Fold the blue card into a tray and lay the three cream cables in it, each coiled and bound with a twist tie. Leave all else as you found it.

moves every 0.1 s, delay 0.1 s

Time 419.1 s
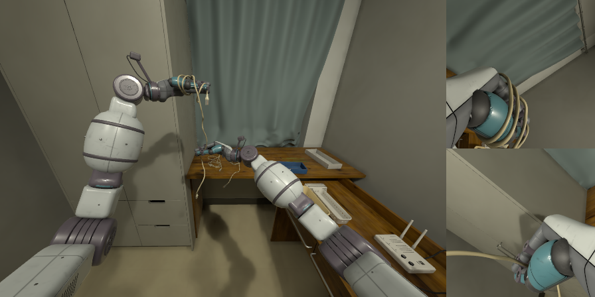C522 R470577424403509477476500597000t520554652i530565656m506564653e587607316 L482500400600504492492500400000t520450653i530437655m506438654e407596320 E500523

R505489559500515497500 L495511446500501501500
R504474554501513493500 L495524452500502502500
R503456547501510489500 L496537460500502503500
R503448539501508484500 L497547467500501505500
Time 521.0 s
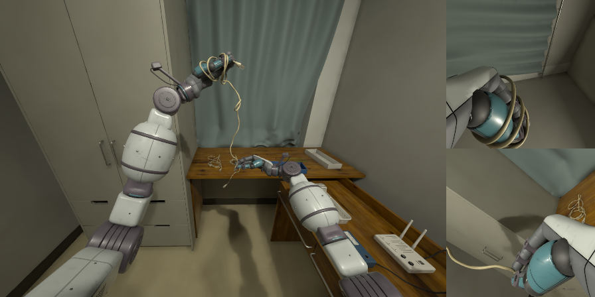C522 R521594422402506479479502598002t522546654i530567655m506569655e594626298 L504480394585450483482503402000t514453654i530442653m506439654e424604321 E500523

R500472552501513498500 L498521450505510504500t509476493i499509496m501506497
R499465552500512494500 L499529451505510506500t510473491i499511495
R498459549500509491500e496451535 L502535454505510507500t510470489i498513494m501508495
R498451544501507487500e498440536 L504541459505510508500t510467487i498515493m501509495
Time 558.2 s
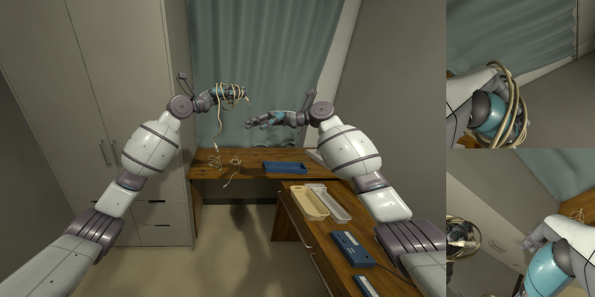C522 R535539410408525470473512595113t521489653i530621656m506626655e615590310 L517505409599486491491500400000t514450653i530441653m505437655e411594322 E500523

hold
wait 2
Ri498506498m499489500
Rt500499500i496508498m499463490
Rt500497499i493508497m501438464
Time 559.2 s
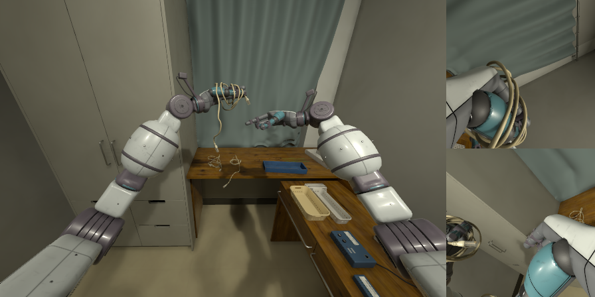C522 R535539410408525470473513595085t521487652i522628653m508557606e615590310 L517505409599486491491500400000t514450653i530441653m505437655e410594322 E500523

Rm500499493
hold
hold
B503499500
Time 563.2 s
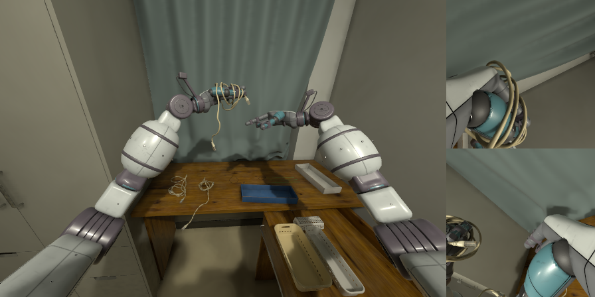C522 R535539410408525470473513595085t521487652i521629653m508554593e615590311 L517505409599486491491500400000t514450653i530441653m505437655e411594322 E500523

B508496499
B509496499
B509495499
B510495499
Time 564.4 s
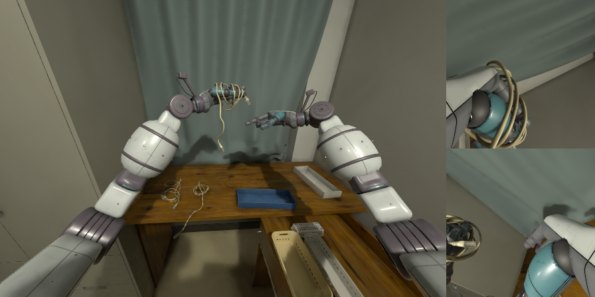C522 R535539410408525470473513595085t521487652i521629653m508554593e615590311 L517505409599486491491500400000t514450653i530441653m505437655e411594323 E500523

B510495500
B510495499
B510495499
B510495499
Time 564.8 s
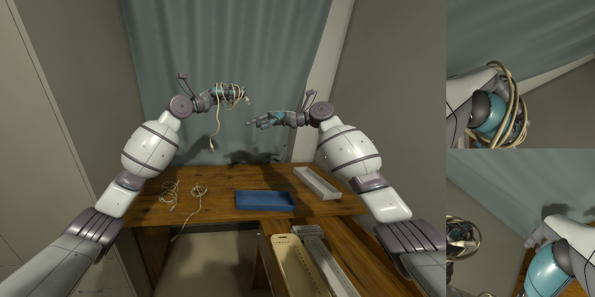C522 R535539410408525470473513595085t521487652i521629653m508554593e615590311 L517505409599486491491500400000t514450653i530441653m505437655e411594323 E500523

B510495499
B510495499
B509496500
B508496500
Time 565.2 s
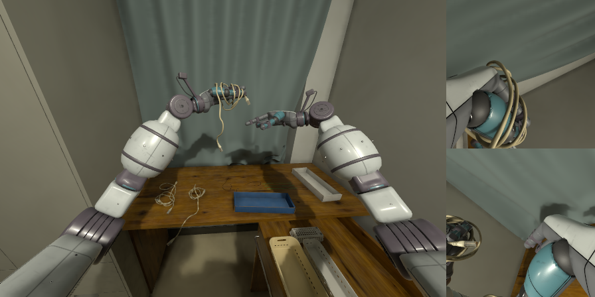C522 R535539410408525470473513595085t521487652i521629653m508554593e615590310 L517505409599486491491500400000t514450653i530441653m505437655e410594322 E500523

B508496499
B508496499
B508496499
B508496500
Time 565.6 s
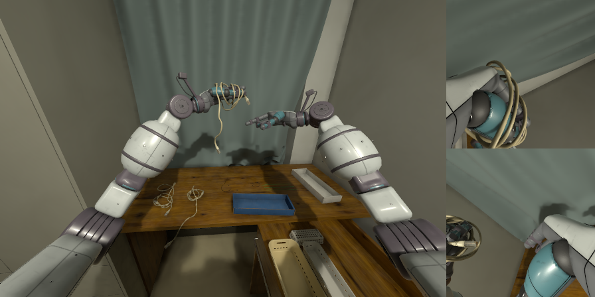C522 R535538410408525470473513595085t521487652i521629653m508554593e615590310 L517505409599486491491500400000t514450653i530441653m505437655e411594322 E500523

B507496500
B506497500
B506497499
B506497499
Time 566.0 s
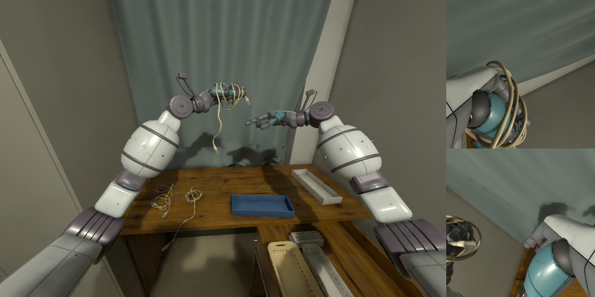C522 R535539410408525470473513595085t521487652i521629653m508554593e615590310 L517506409599486491491500400000t514450653i530441653m505437655e410594322 E500523

B505497499
B504498500
B504498500
B503499500
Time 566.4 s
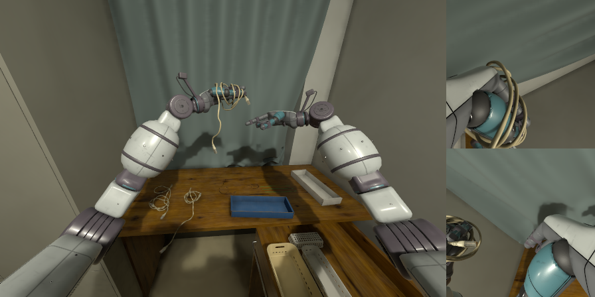C522 R535539410408525470473513595085t521487652i521629653m508554593e615590310 L517506409599486491491500400000t514450653i530441653m505437655e410594322 E500523

B503499500
hold
B502499500
hold
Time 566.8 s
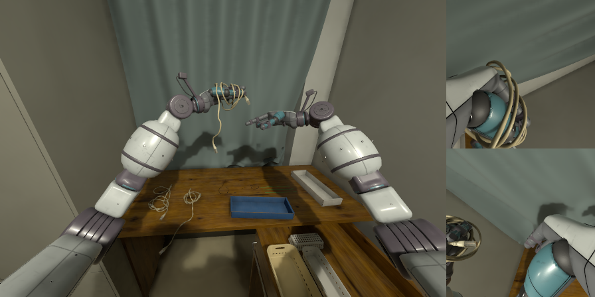C522 R535539410408525470473513595085t521487652i521629653m508554593e615590310 L517505409599486491491500400000t514450653i530441653m505437655e411594322 E500523

B502499499
B508495499
B522489498
B535483498
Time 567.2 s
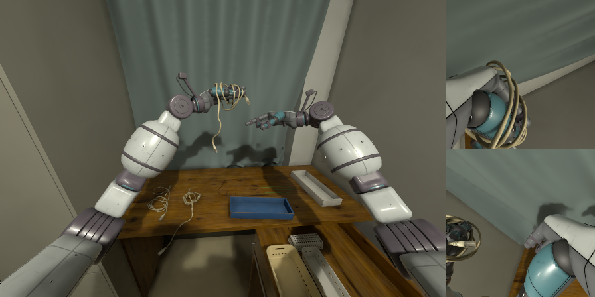C522 R535538410408525470473512595085t521487652i521629653m508554593e615590311 L517505409599486491491500400000t514450653i530441653m505437655e411594323 E500523

B542479497
B540480497
B529485497
B513493499
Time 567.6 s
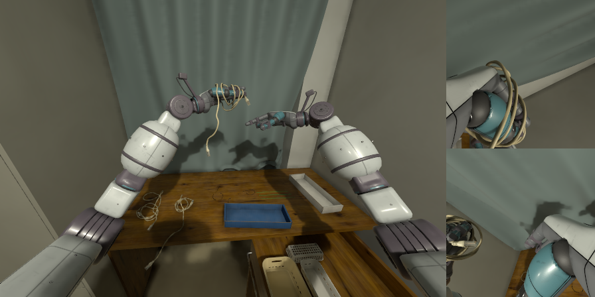C523 R535540410408525470473513595085t521487652i521629653m508554593e614590308 L517506409599486491491500400000t514450653i530441653m505437655e410594320 E500523

hold
R494492488501500500500 Lt509480493i499509496m501507497
Lt509481494i499508497
Lt509483495i499507497m501506498
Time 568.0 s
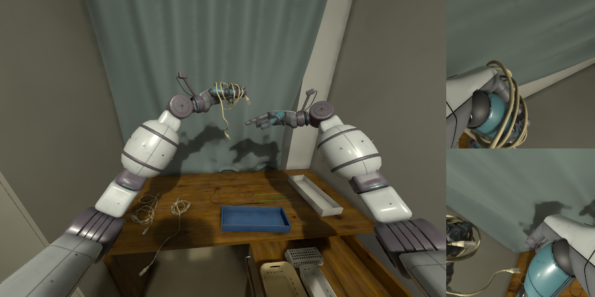C522 R535538410408525470472512595085t521487652i521629653m508554593e615590311 L517504409599486491491501400000t514450653i530442653m505437655e411594323 E500523

hold
hold
hold
hold
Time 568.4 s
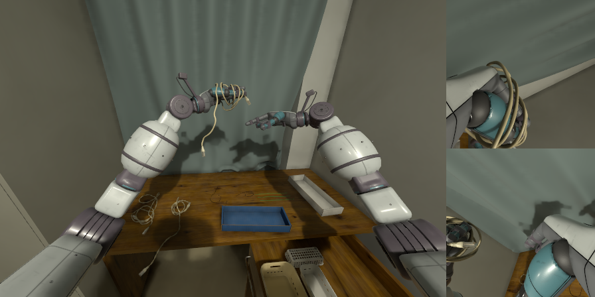C523 R535539410408524470472513595085t521487652i521629653m508554593e614590309 L517506409599486491491500400000t514451654i530442653m506438655e410594321 E500523

hold
hold
R501501503 L501501503
hold
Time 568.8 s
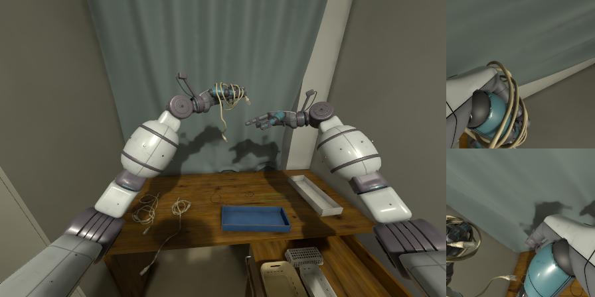C522 R535539410408525470472512595085t521487652i521629653m508554593e615591311 L517505409599486491491500400000t514451654i530442653m506438655e411594322 E500523

R503502500501500498500t500507502i500498501 L499500499
R512512501502500493500t500510501i500496501 L493506498
R522522504503501488500t500509501 L489511499500499500500
R526526506504501486500t500505500i500497501 L487513501
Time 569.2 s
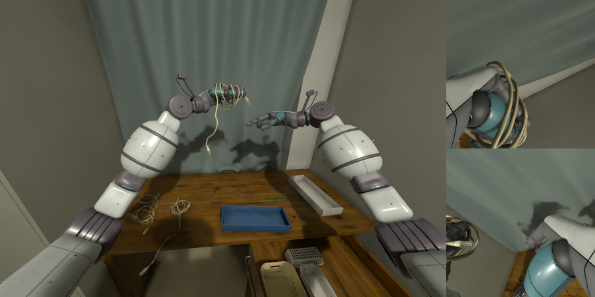C522 R537541410409529470473512595078t522492653i522627654m508554593e616589310 L516506409599486491491500400000t514451654i530442653m506438655e410594322 E500523

R526527507504501485500t500504500i500495501 L488514502500499500500
R526527507504501485500t500505500i500492501 L487514501
R525526506504501485500t500505500i500494500 L487514500
R525526505504501485500t500505500i500497500 L487513500500499500500
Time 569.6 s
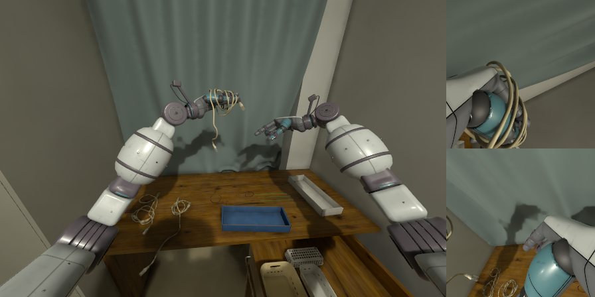C522 R549553413416548474477513597068t522499653i522620655m508554593e621586307 L511512409599486493493500400000t514451654i530442653m506438655e406599318 E500523

R525526505504501485500t500505500i500496500 L487513500
R525527506505501485500t500505500i500496500 L487513500
R525528506504501485500t500505500i500496500 L487514501500499500500
R524528506504501485500t500505500i500496500 L487513501
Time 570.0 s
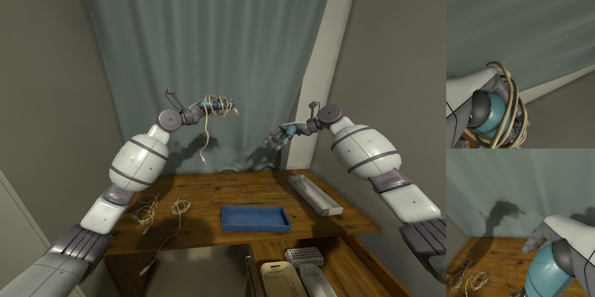C522 R559563415426564478481512597060t522504653i522616655m508554593e625584305 L506517409599486494494500400000t514451654i530442653m506438655e403603315 E500523

R525527506504501484500t500504500i500496500 L487514501
R525527506504501484500t500504500i500496500e511494492 L487513500500499500500
R524527505504501485500t500504499i500496500 L487513500
R524527505504502485500t500504497i500496500 L487513500
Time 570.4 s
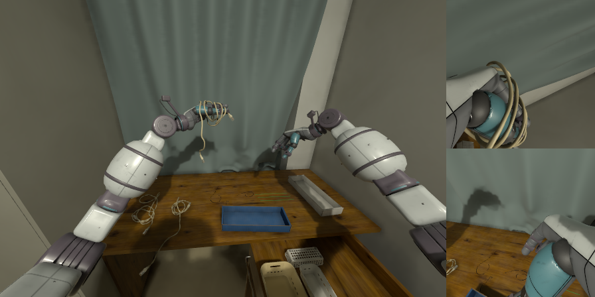C522 R571577418444581483485510598052t522510653i522610655m508554593e629582302 L500523410599486495495500400000t514451654i530442653m506438655e400606311 E500523

R524527506505502485500t500504494i500496500 L487513500500499501500
R524528506505501485500t500504493i499496499 L487513501
R524529505504501485500i499496497 L487514501500499500500
R523529506504501486500t500502496i500495493 L488513501
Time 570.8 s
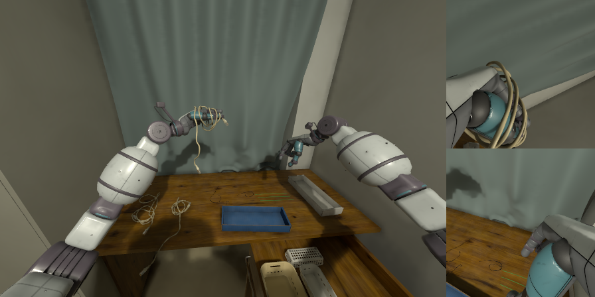C522 R581588421460591489488507599044t522515649i522606655m508554593e633582299 L495528410599486497497500400000t514451654i530442653m506438655e396610307 E500523

R523528506504501486500t501504492i501495492 L488513500
R522529505504501487500t502505490i502496492 L488512500500499500500
R520528505503501488500t502505490i502496492 L490511500
R518529505503501489500t501505494i502496492 L491510500
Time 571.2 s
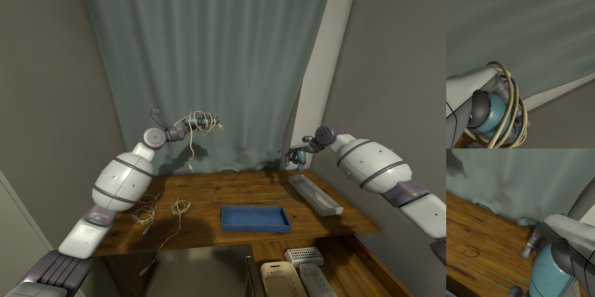C522 R593602424481598495491503600035t523521639i522598646m508554593e635583296 L489534410599486498498500400000t514451654i530442653m506438655e394613304 E500523

R516529505503501491500t500504497i501496492 L492508501
R515530505502500492500t500503499i501496494e503505495 L493506501
R513530505502500494500i501496497e502504496 L495505500500499500500e494500496
R512529505501501495500t500501500i501496499 L496504500
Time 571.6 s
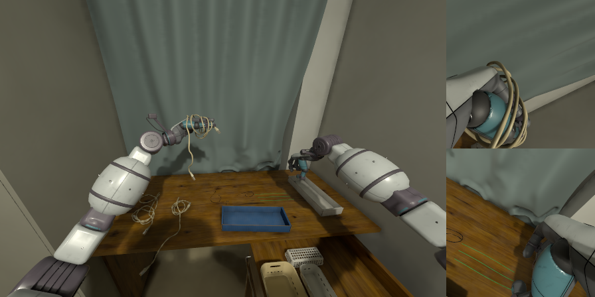C522 R600612426493600498492501600028t524526633i524593637m508554593e636586294 L486537410599486498498500400000t514451654i530442653m506438655e393615301 E500523

R510530504501501497500t500501500i501495500 L497503500
R507530504501500498500t500503500i500495500
R506530505t500505500i500495500
R506529505i500495500
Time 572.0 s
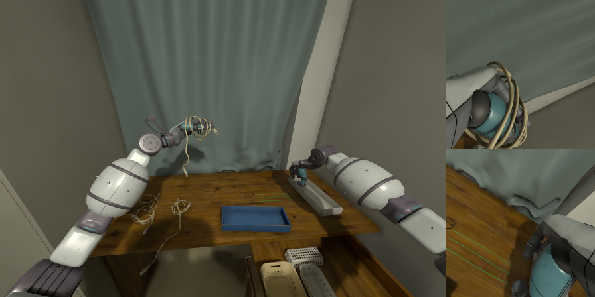C522 R605627428500600500492500600023t524527633i525587635m508554593e635590293 L485539410599486499499500400000t514451654i530442653m506438655e391615300 E500523

R505530504t500503500i500495500
R505530504t500502500i501495500
R505530504t500502500i501495500
R506529505t500503500i501495500
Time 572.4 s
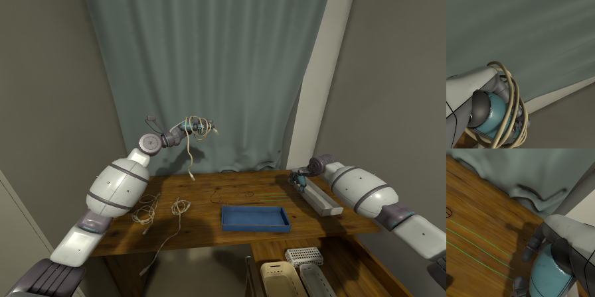C522 R607639430500600500492500600015t524532633i526581635m508554593e633594293 L485539410599486499499500400000t514451654i530442653m506438655e391615300 E500523

R505526504t500504500i500495500
R503516502t500504500i500495500
Rt500504500i500495500
Rt500504500i501495500
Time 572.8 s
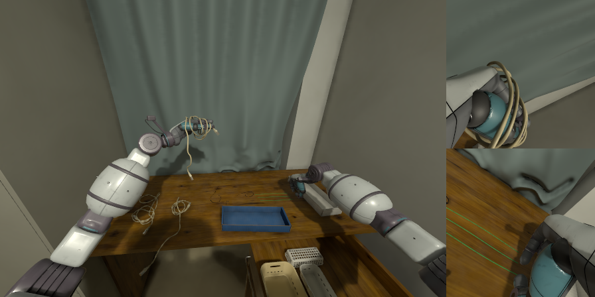C522 R609649431500600500492500600009t524535633i527575635m508554593e631598293 L485539410599486499499500400000t514451654i530442653m506438655e391615300 E500523

Ri501495500
Rt500504500i501495500
Rt500504500i500495500
Rt500505500 L501500500
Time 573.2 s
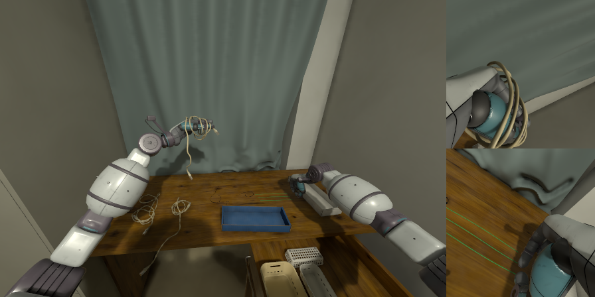C522 R609649431500600500492500600001t524540633i528569635m508554593e631598293 L485539410599486499499500400000t514451654i530442653m506438655e391615300 E500523

Rt500505500 L501500500
Rt500505500i500499500
Rt500505500
Rt500505500
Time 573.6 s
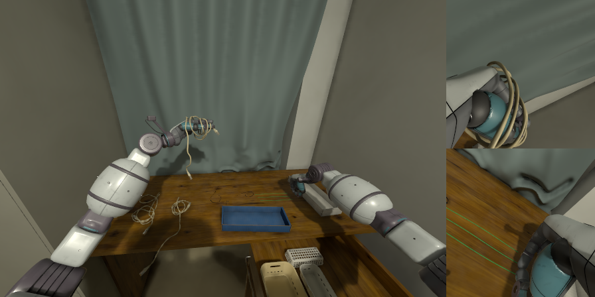C522 R609649431500600500492500600000t524545634i528566635m508554593e631598293 L485539410599486499499500400000t514451654i530442653m506438655e391615300 E500523

Rt500502500
R495508503t500502499i500497499m500500499
R487520506t500502498m500500497
R482528508m500499496e486508508
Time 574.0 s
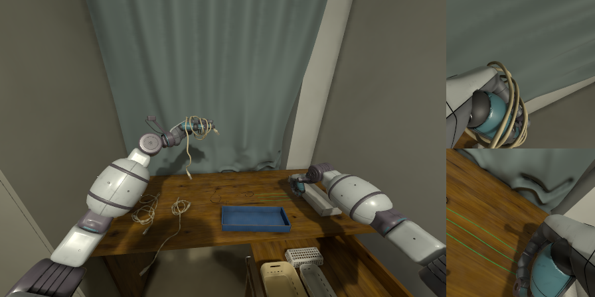C522 R609650432500600500492500600000t524548634i528566636m508554593e630598294 L485539410599486499499500400000t514451654i530442653m506438655e391615301 E500523

R482527508m500500496
R486523507m500500496
R488522504
R494519502m500501498
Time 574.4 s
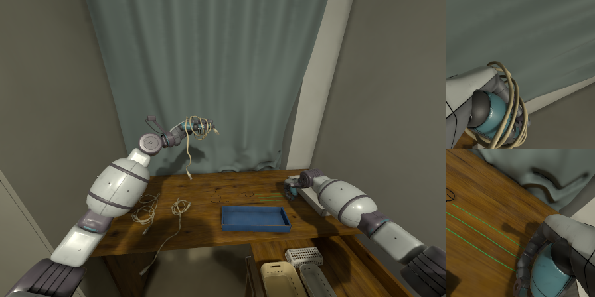C522 R602661435500600500492500600000t524548633i528565636m509554588e624602297 L485539410599486499499500400000t514451654i530442653m506438655e391615300 E500523

R497515501
R499514500m500500499
R500514500t500502499i500499499m500500499
R500512499t501503499i501497499
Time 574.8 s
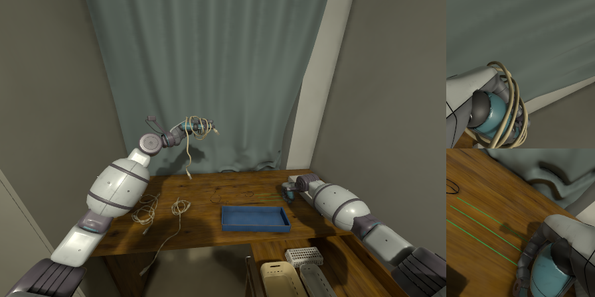C522 R600667436500600500492500600000t524548633i528564635m509555586e621604298 L485539410599486499499500400000t514451654i530442653m506438655e391615300 E500523

Rt501505498i501495499m500500498
R500512499t501505498m500500496
hold
Rm500500496
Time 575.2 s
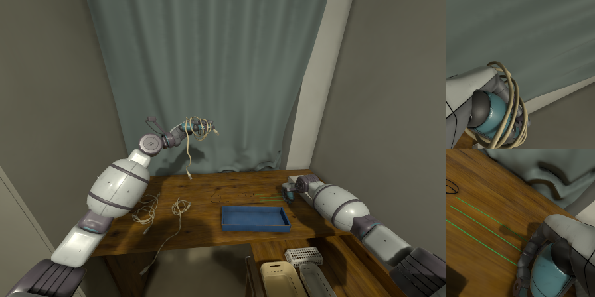C522 R600668437500600501492499600000t524549632i529564634m509555584e621605299 L485539411599486499499500400000t514451654i530442653m506438655e392616301 E500523

Rm500501497
R500510499
R500508499
R500506499
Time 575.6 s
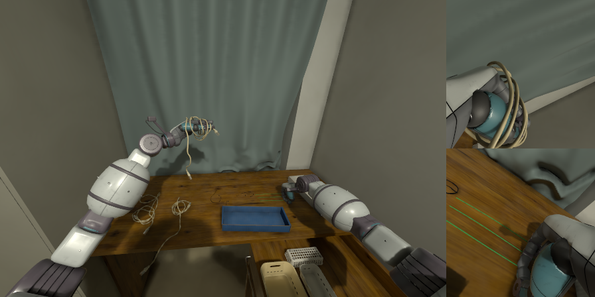C522 R600668437499600501493499600000t524549632i529563634m509555579e621605299 L485539411599486499499500400000t514451654i530442653m506438655e392616301 E500523

Rm500500499
hold
hold
hold
hold
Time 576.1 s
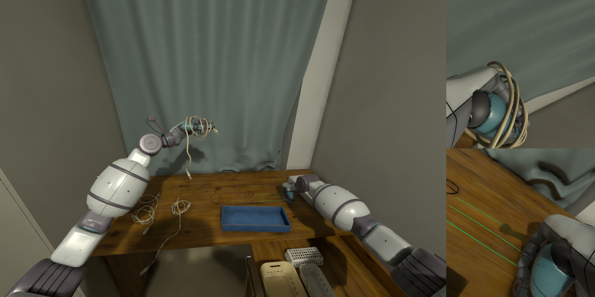C522 R600668436500600501492499600000t524549633i529563634m509556578e621605298 L485539410599486499499500400000t514451654i530442653m506438655e391615301 E500523

R509506491499501500500
R519506484499503500500
R526506479499505499500
R525506478499506499500i500496498
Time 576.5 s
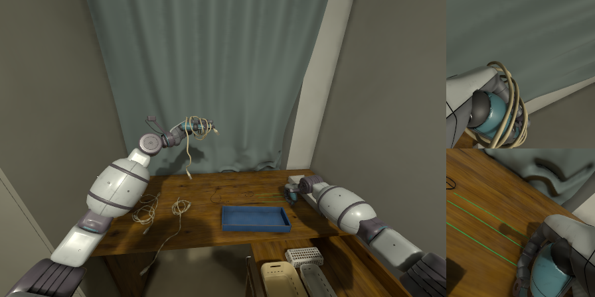C522 R605667433500600501495499600000t524548633i529563634m509556578e625605295 L485539410599486499499500400000t514451654i530442653m506438655e392615300 E500523

R523506477499510500500
R520506475499513500500e521501476
R516506473499517500500e520501476
R513506471499520500500
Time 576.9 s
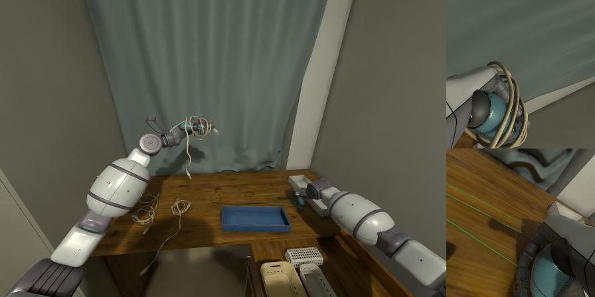C522 R613667423500600501511499599000t524549632i528563634m509556578e633605286 L485539410599486499499500400000t514451654i530442653m506438655e391615301 E500523

R509506470499522500500
R506506469499524499500
R502506469499526499500
R500506468498527499500
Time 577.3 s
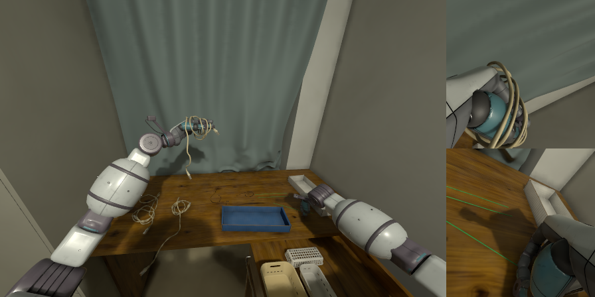C522 R616667412500600502542499591000t524549632i528563634m509556578e638607277 L485539410599486499499500400000t514451654i530442653m506438655e391615301 E500523

R499506468498528500500
R498506468498528500500e498509494
R497506468498528499500
R497506468498528499500
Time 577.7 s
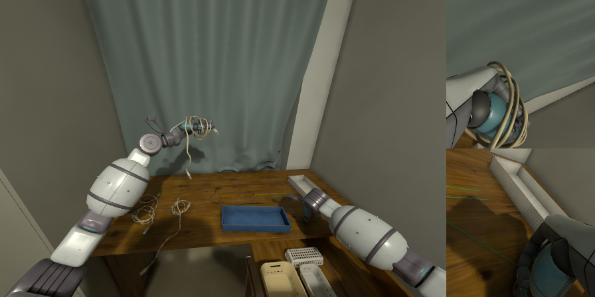C522 R615667399499600502574499568000t524549632i528563634m509556578e639611272 L485539410599486499499500400000t514451654i530442653m506438655e391615301 E500523

R497506469498528499500
R496506469498527500500
R495506468498527500500e489513501
R496506470497526499500e489512501
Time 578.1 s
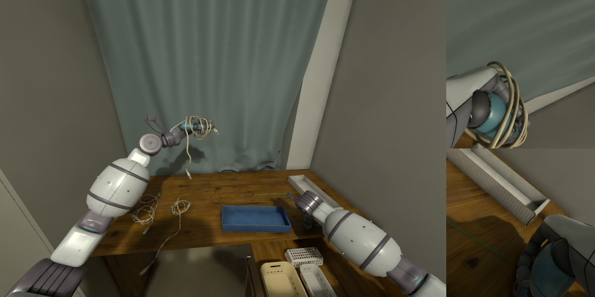C522 R614667387499600502594500534000t524549632i528563634m509556578e636616271 L485539410599486499499500400000t514451654i530442653m506438655e391615301 E500523

R498506480497517499500e491508502
Re495504502
R500506497498502500500
hold
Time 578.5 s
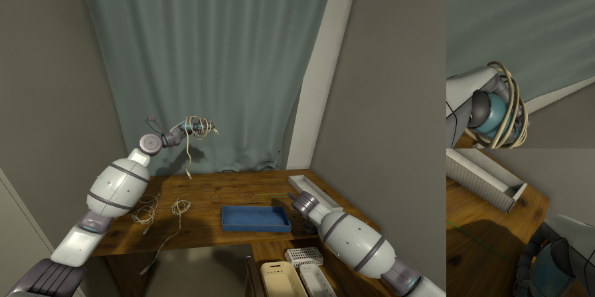C522 R613668380500600501599500515000t524549632i528563633m509556578e634619271 L485539411599486499499500400000t514451654i530442653m506438655e392615301 E500523

hold
hold
R500499499
R500493498t501502499i500499500m500500503
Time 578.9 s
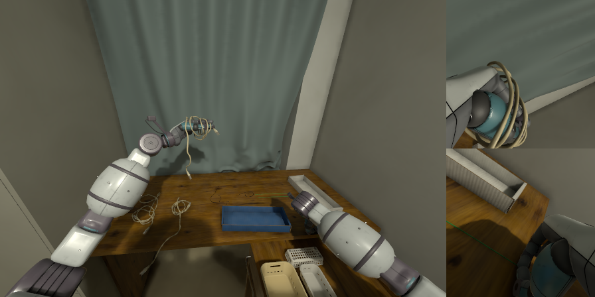C522 R613668380500600501599500514000t524549632i528563634m509556578e633619271 L485539410599486499499500400000t514451654i530442653m506438655e391615301 E500523

R501489497t500496500i499507501m500500507
R502489495t500493501i498511501m500499513
R503494492t500493501i498511501
R504498489
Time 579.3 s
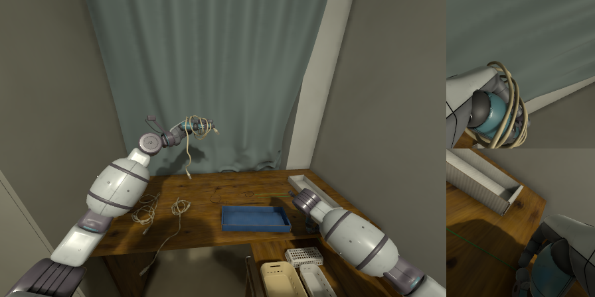C522 R613664379500600500599500514000t524546633i527569635m509555585e634618271 L485539410599486499499500400000t514451654i530442653m506438655e391615300 E500523

R504501488m500500503
R503501488
R504501488
R504500488 L500501500
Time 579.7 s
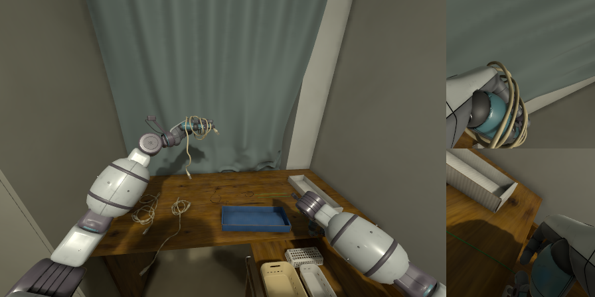C522 R614663374500600500599500514004t524541634i526576636m509554593e637618267 L485539410599486499499500400000t514451654i530442653m506438655e391615300 E500523

hold
hold
R500501500
hold
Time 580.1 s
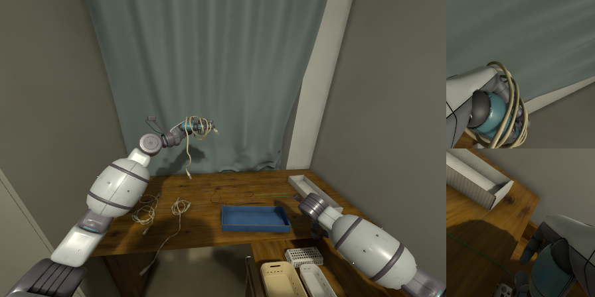C522 R615663371500600500599500514004t524541634i526576636m509554593e639617264 L485539410599486499499500400000t514451654i530442653m506438655e391615301 E500523

hold
hold
hold
R498506498
R497512497e501501498
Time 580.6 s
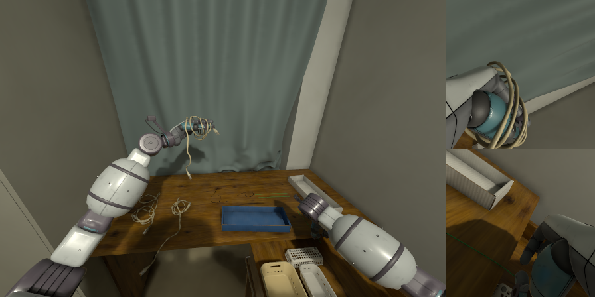C522 R615663371500600500599500514004t524541634i526576636m509554593e639617264 L485539410599486499499500400000t514451654i530442653m506438655e391615300 E500523

R497516497
R498513497
R499508498
hold
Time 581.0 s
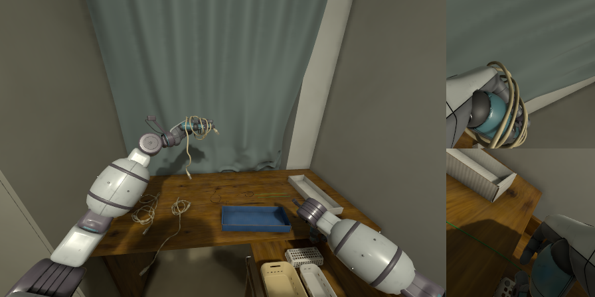C522 R614669370500600500599500514004t524541634i526576636m509554593e639618263 L485539410599486499499500400000t514451654i530442653m506438655e391615300 E500523

R500501500
Rt500503500i500498500
Rt500506500i501495500
Ri501495500
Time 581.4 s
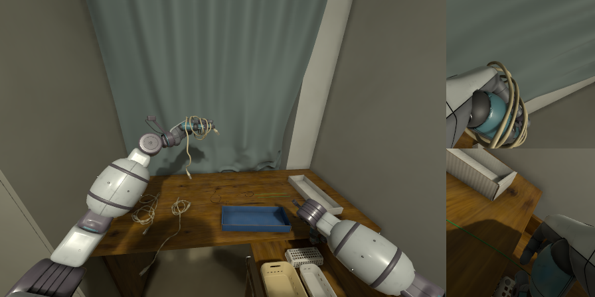C522 R614669370500600500599500514004t524541634i526576636m509554593e639619263 L485539410599486499499500400000t514451654i530442653m506438655e391615300 E500523

Rt500504500i501495500
Rt500503500i500495500
Rt500503500i500495500
Rt500504500i500495500
